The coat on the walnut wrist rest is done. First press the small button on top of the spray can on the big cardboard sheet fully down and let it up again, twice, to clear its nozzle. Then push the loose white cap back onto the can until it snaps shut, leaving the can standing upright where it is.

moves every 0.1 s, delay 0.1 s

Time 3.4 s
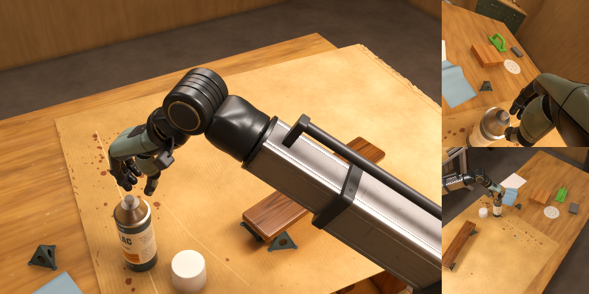C543 R468648383500600500409500541021t515529624i521565626m504565625r488566622e515606366

R499510499
R499509500
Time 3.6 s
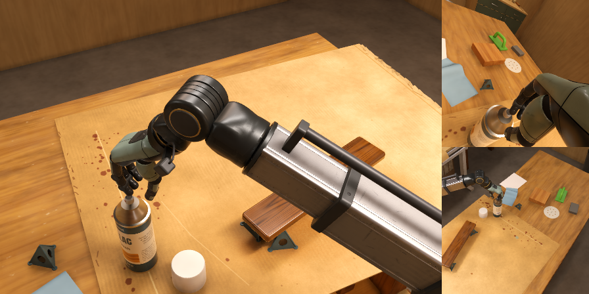C543 R468651383500600500409500541021t515529624i521565626m504565625r488566622e516609366

R499510500i500501500
R499512500
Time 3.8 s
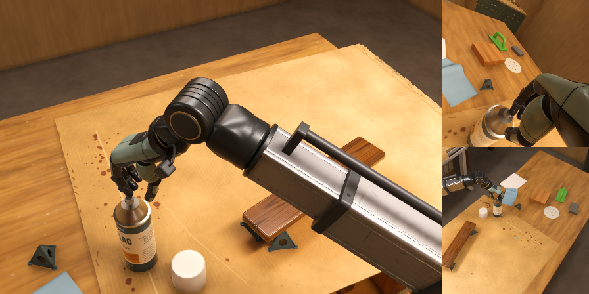C543 R468651383499600500409500541020t515529624i521564625m504565625r488566622e516610366

R500511500i500502501
R500510500i500503501
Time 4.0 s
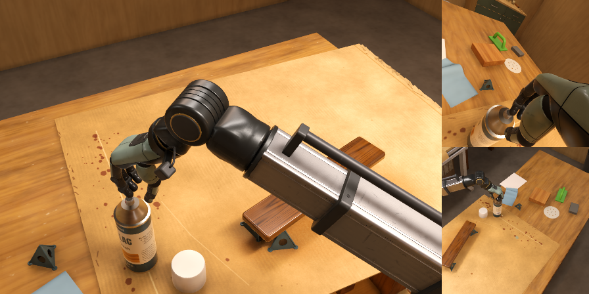C543 R467652383499600500409499541020t515529624i521563624m504565625r488566622e516611366

Ri500504502
Ri500505502
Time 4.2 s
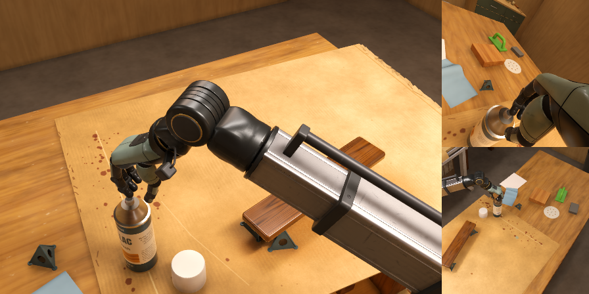C543 R467652383498600500409498541020t515529624i521563624m504565625r488566622e516611366

hold
R500508499i500506502
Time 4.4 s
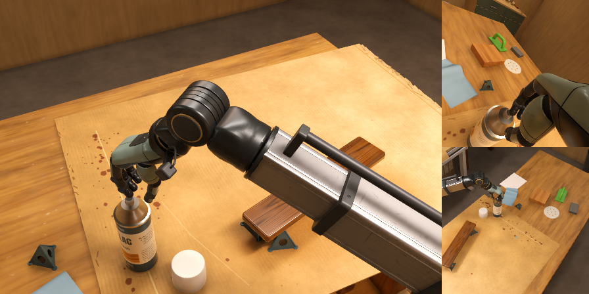C543 R467652383498600500409498541020t515529624i521563624m504565625r488566622e516611366

R501500499
R501492499i500507503
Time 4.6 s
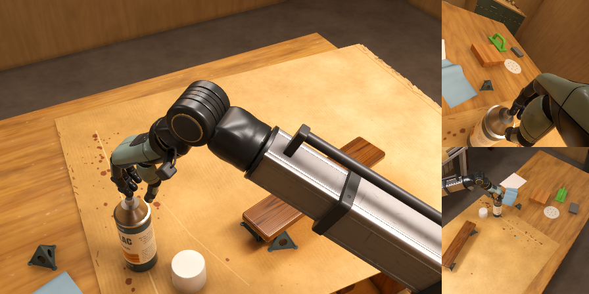C543 R468652383498600500409498541020t515529624i521563624m504565625r488566622e516611366

R501488499
R500489499
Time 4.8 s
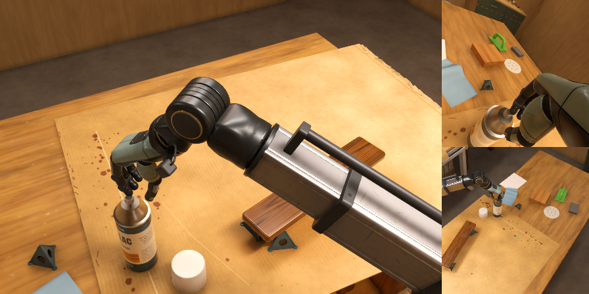C543 R468650383499600500409499541023t515529624i521568627m504565625r488566622e516610366

R500495499i500498499
R499504500i500496498
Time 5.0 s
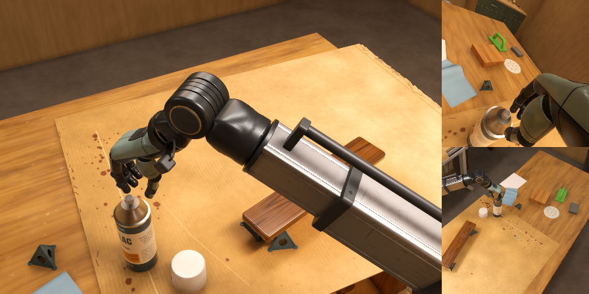C543 R468648383500600500409500541024t515529624i521570627m504565625r488566622e516608365

R499511500
R499513500
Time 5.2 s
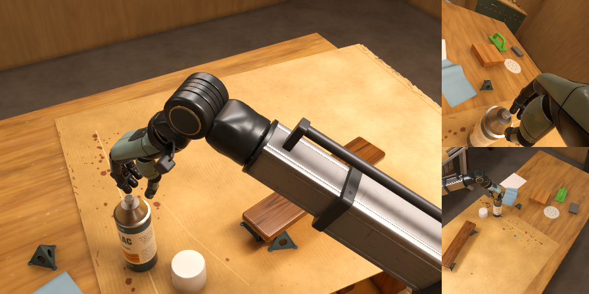C543 R468650383500600500409500541022t515529624i521566626m504565625r488566622e516608365

R499512500
R499513500
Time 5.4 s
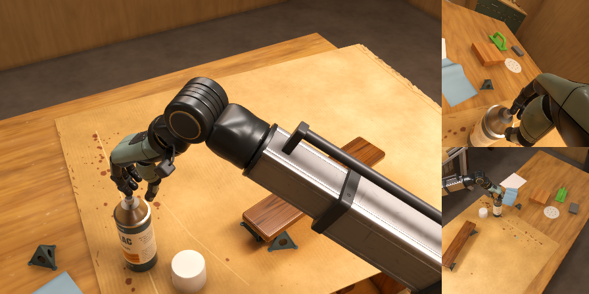C543 R468651383500600500409500541021t515529624i521565625m504565625r488566622e516610366

Ri500500501
hold
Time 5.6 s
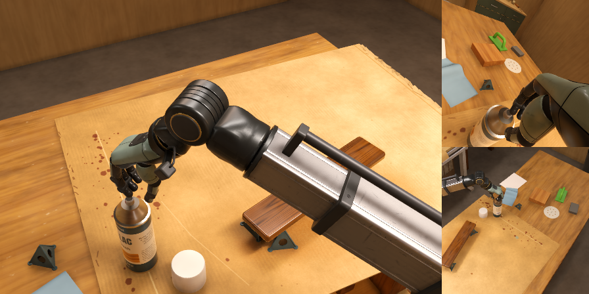C543 R467652383499600500409499541021t515529624i521564624m504565625r488566622e516611366

Ri500502502
Ri500503502
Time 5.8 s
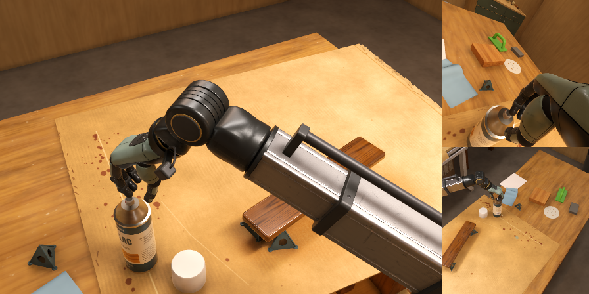C543 R467652383498600500409498541020t515529624i521563624m504565625r488566622e516611366

R501510499i500504502
R501509499t500498500i500506502m500502500r500502500
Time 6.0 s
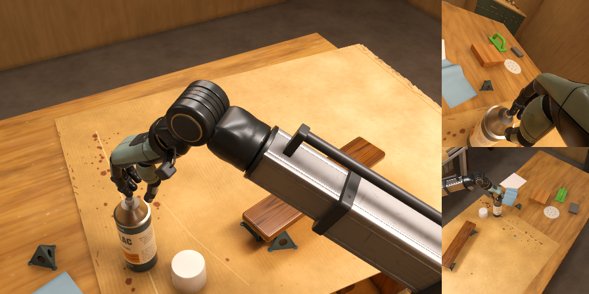C543 R467652383498600500409498541020t515529624i521563625m504565625r488566622e516611366

R501500499t500494500i500511501m500506500r500505500
R502491499500501498500t500491500i500516501m500509500r500508500
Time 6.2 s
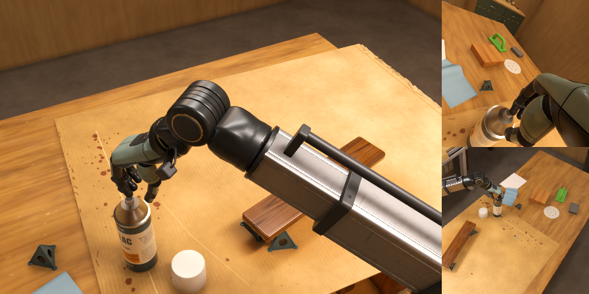C543 R468652383498600500409499541024t515527624i521565625m504567625r488568622e516611366

R502483498500505498500t500489500i500520500m500511500r500510500
R505478496500510499500t500489500i500517500m500511500r500511500
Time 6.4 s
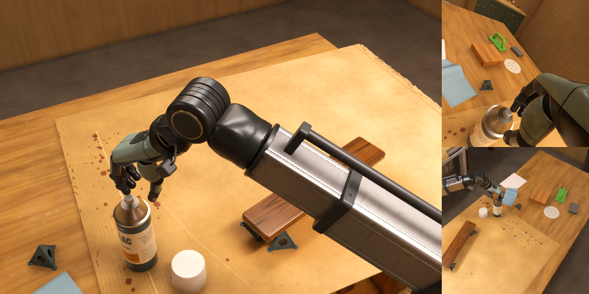C543 R468650383499600500409499542037t515522624i521575626m504572625r488572622e516610365

R514478491500516499500t500489500i500508499m500511500r500511500
R523484486500520499500t500489500i500505500m500511500r500511500
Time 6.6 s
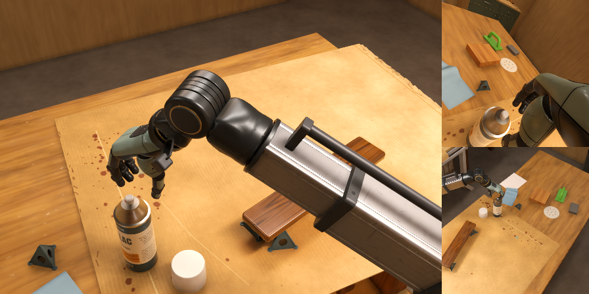C543 R469646382499600500412500548052t515515624i521586626m504579625r488579622e516606364

R530491482500523500500t500488500i500506500m500511500r500511500
R533497481500523500500t500488500i500508500m500511500r500511500
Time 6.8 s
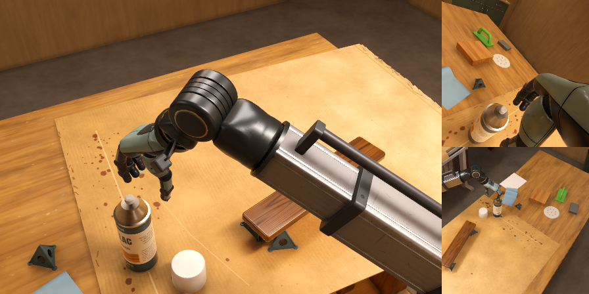C543 R474643380500600500419500559064t515508624i521588625m504586626r487586622e518604360

R531506482500523500500i500507500r500508500
R527515485500523499500
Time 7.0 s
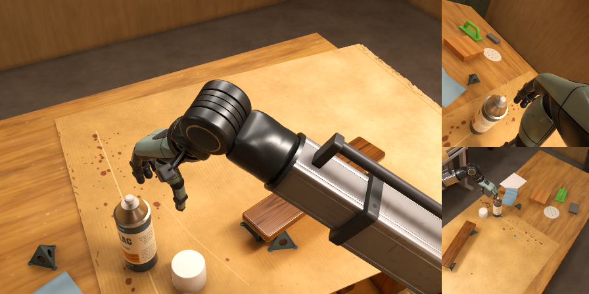C543 R480643376499600500429500570077t515501624i521593625m504593626r487593622e523603354

R518526489500523499500
R510533494501523499500
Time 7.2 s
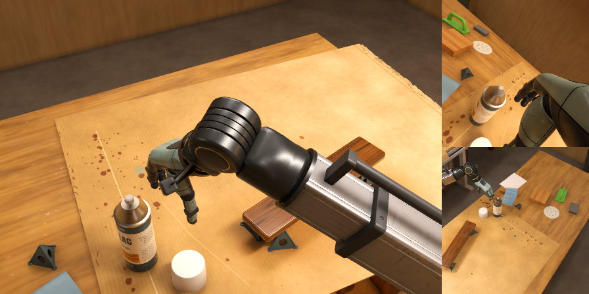C543 R485646374499600499440500580082t514498624i521596625m504595625r487596622e526606349

R503537497501523499500
R500539499500523499500
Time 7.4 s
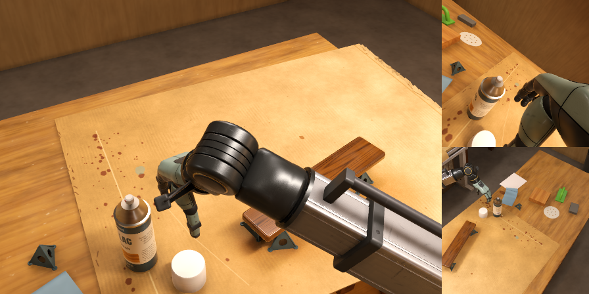C543 R486653373500600500452500588083t514498624i521596625m504595625r487596622e525610345

R499539499500523500500
R500539500500523500500
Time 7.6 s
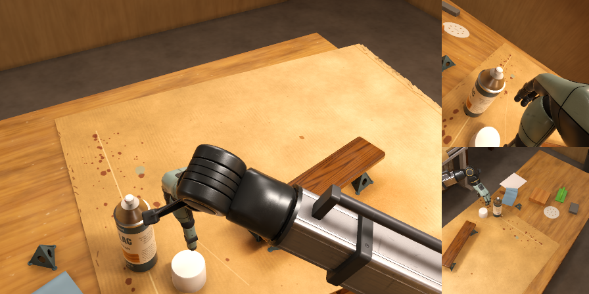C543 R486660373500600500466500594083t514498624i521596625m504595625r487596622e523616343

R499539499500523500500
R499538499500522500500
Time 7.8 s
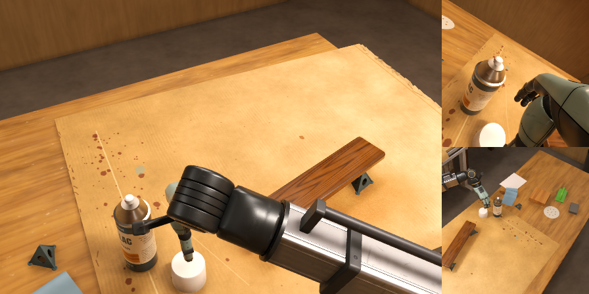C543 R486667373500600500480500598083t514498624i521596625m504595625r487596622e520622341

R499532500500519500500
R500525500500515499500
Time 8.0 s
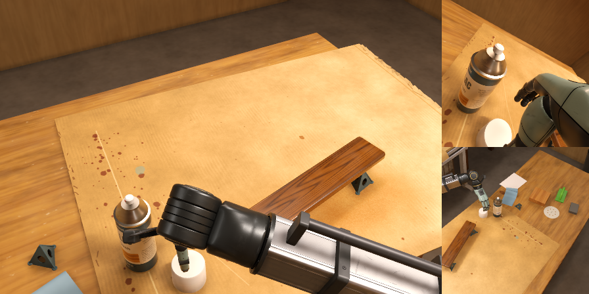C543 R486674373500600500493500600083t514498624i521596625m504595625r487596622e516628340

R500515500500509499500
hold
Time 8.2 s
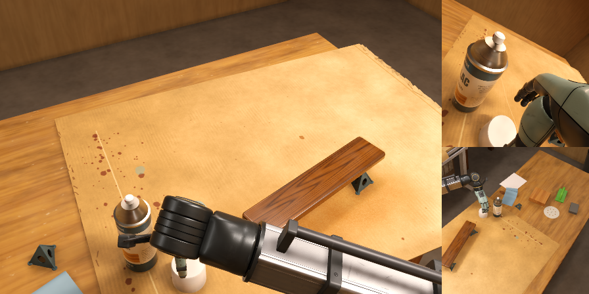C543 R486678373500600500502500600083t514498624i521596625m504595625r487596622e514632340

R500501499
hold
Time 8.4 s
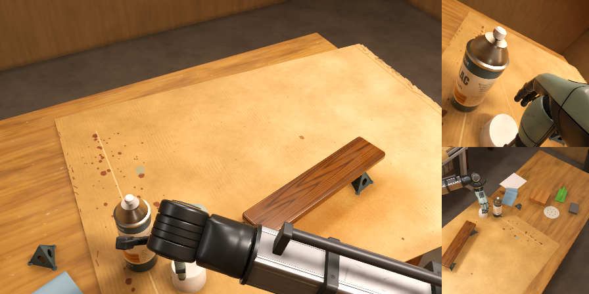C543 R486679373500600500504500600083t514498624i521596625m504595625r487596622e513634340

hold
R500519500t501504500i500497500m500497500r500498500
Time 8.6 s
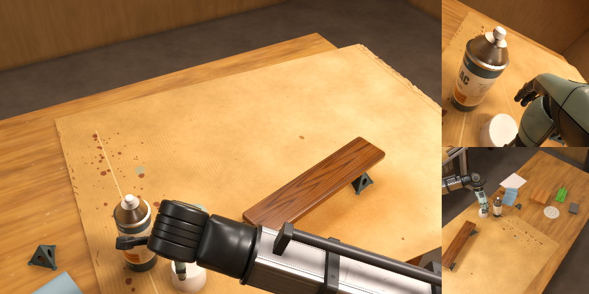C543 R486679373500600500504500600083t514498624i521596625m504595625r487596622e513634340

R500537500t501506500i500495500m500495500r500496500
R500545500i500495500
